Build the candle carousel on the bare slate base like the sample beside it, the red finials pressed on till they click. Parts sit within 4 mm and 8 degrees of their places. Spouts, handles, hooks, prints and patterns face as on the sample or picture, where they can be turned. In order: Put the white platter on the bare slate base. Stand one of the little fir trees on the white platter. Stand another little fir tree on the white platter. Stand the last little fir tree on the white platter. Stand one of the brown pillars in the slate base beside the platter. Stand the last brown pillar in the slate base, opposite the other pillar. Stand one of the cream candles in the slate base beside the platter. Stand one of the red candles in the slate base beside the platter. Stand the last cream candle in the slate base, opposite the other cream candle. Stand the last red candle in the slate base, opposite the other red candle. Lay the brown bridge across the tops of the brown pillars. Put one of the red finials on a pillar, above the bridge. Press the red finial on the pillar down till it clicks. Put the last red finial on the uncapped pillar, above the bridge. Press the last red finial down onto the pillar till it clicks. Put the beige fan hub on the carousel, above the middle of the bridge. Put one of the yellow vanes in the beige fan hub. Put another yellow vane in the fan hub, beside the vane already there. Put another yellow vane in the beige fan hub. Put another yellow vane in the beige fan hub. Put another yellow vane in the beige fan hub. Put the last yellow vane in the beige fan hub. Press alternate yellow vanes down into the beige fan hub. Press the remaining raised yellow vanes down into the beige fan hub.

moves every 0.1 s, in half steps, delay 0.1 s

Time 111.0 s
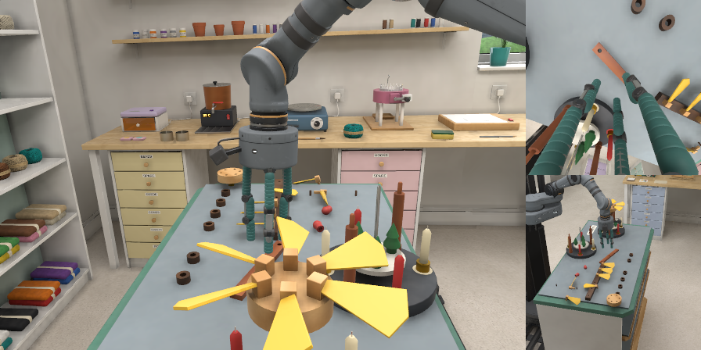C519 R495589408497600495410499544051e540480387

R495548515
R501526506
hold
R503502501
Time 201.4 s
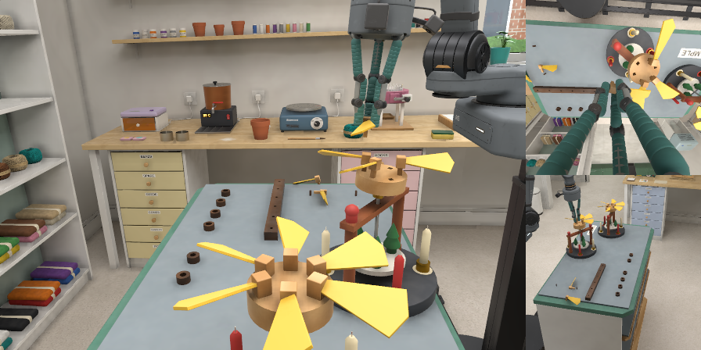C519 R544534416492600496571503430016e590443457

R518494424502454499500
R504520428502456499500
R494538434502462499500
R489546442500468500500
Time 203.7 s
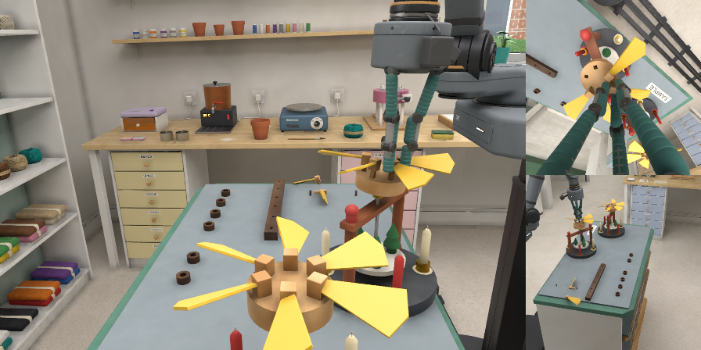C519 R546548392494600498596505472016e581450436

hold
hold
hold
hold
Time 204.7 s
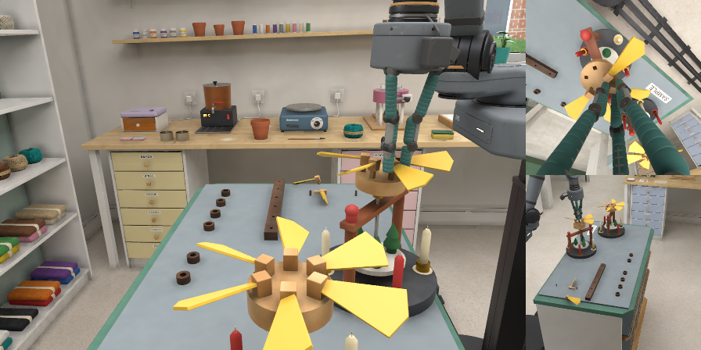C519 R546548392495600499596504472016e580450436

R498504501501500497500
hold
hold
hold
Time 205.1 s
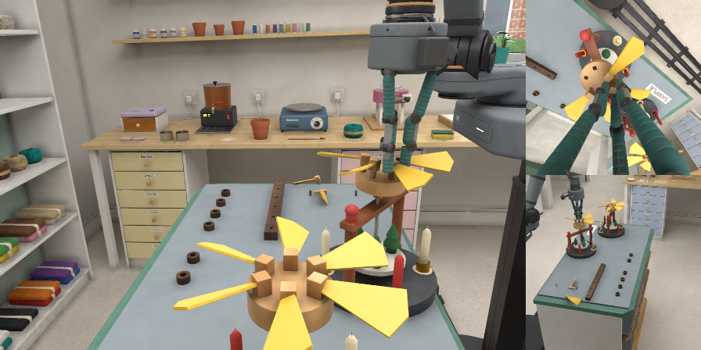C519 R545548392497600499596502471016e579450436

R500506500502498499500
R500506500503496498500
hold
hold
hold
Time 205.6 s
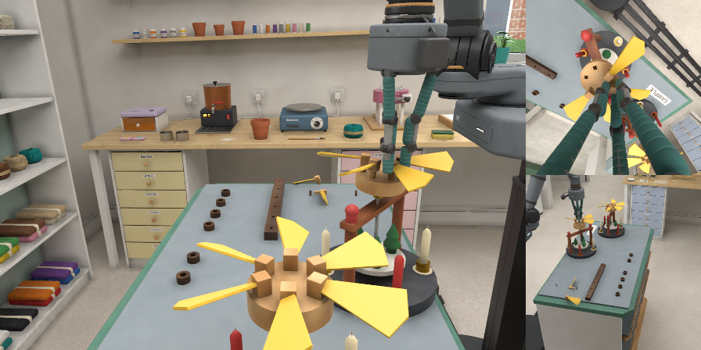C519 R545548392498600500596502473016e579451435

hold
R500504500503500501500
hold
hold
R503502501500490500500
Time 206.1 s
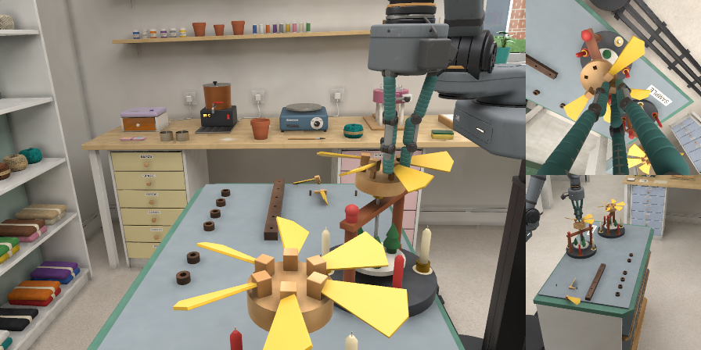C519 R545548392498600501596503473016e579451434

R506500503500478500500
R510498506500468500500
R512498505500460500500
R513498506500456500500
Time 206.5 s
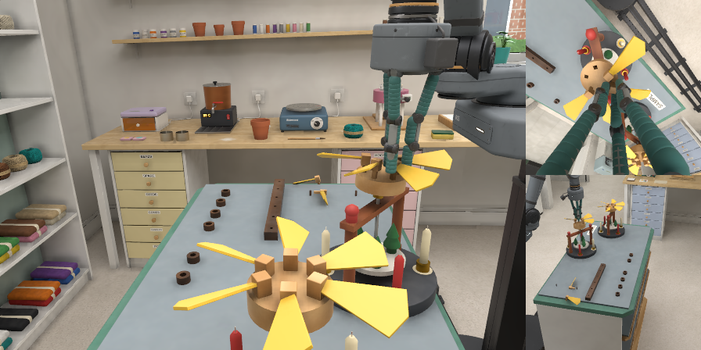C519 R547548392497600501599503487016e580450436

R511498507500458500500
R509500507499464498500
R506500503499474498500
R503500501500488500500
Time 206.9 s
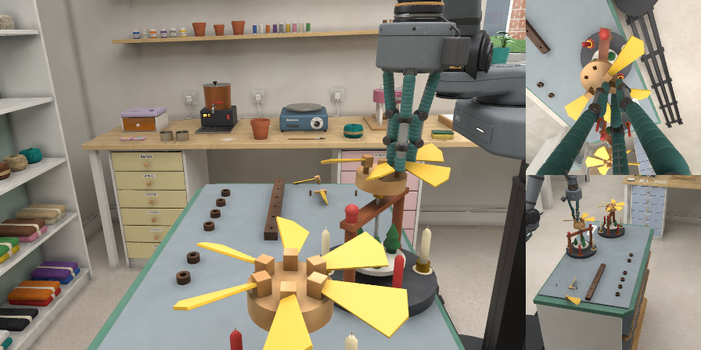C519 R549548394497600499598503518016e581449438

R502500499500496500500
hold
hold
R502498499500500500513
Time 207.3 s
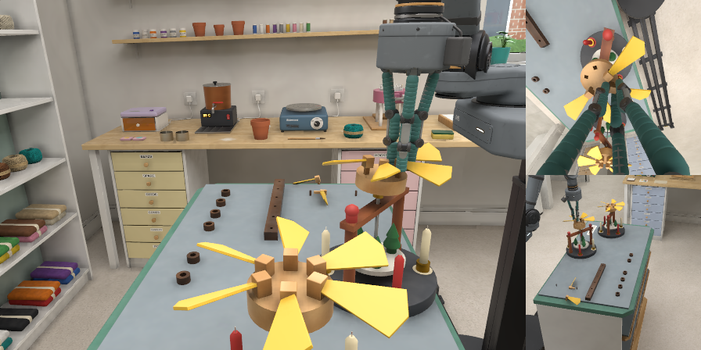C519 R549548394497600499597503524015e581449439

hold
hold
R500500500
hold
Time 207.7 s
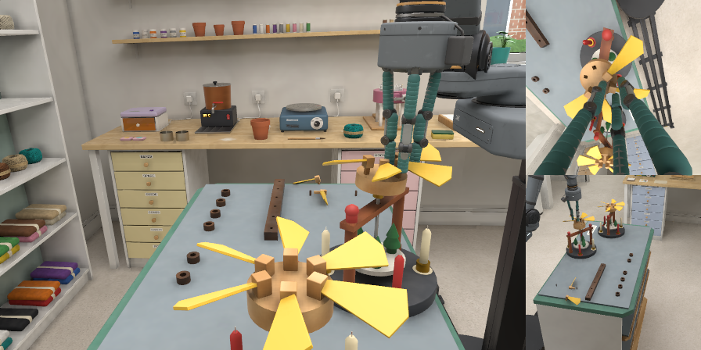C519 R549548394497600499597503524029e581449439

hold
R498498501
R500482500
R501466502
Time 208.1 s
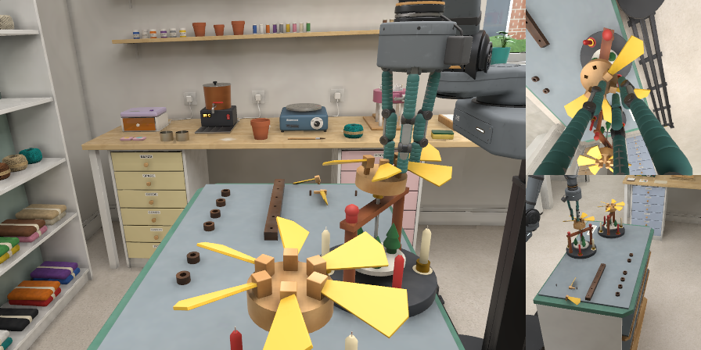C519 R549547394497600499597503524029e581449439

R502464508
R500470519500502500500
R496476540501504497500
R493480562501506497500
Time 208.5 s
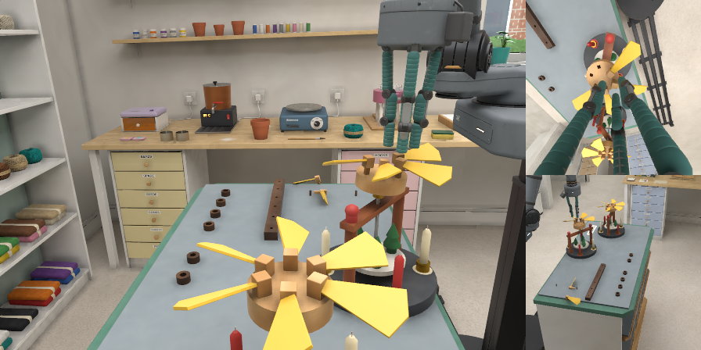C519 R549539398498600499597503523029e583447444

R487486584501508497500
R488496598502508496500
R487514603502508496500
R487528603502508496500
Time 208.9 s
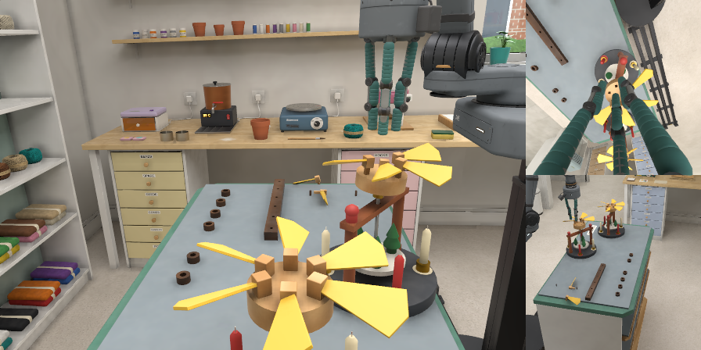C519 R547538416499600499598501518029e585445455

R485536601502508496500
R487540600502510496500
R488544598502510496500
R488548598502508496500
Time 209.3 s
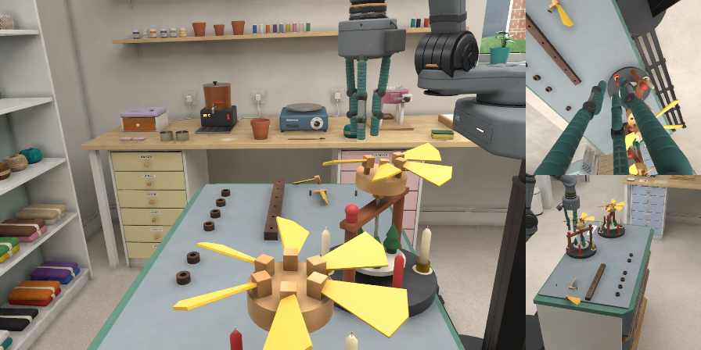C519 R543548440502600500599498510029e584444468

R487548596502508496500
R487548596502508496500
R487548596501508497500
R488548598501508497500
